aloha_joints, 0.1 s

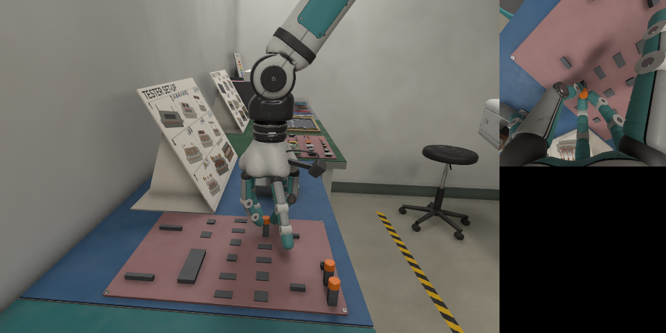R joints -24 40 105 1 35 6, 534 217 42, 0 0 -100, 95 31 0, 12, tips 0 -13 148, 113 -37 129, 9 12 148, -9 12 149, -113 -37 129. Torso joints 694. Camera 358 720 322, 37 -87 -32, -92 -40 2
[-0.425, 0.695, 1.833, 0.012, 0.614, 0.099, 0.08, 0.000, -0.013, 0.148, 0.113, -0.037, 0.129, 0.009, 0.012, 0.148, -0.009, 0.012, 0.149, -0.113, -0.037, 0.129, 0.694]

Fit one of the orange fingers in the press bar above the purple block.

[-0.425, 0.698, 1.832, 0.012, 0.613, 0.099, 0.00, 0.000, -0.008, 0.144, 0.113, -0.036, 0.129, 0.004, 0.007, 0.146, -0.004, 0.007, 0.145, -0.112, -0.037, 0.130, 0.694]
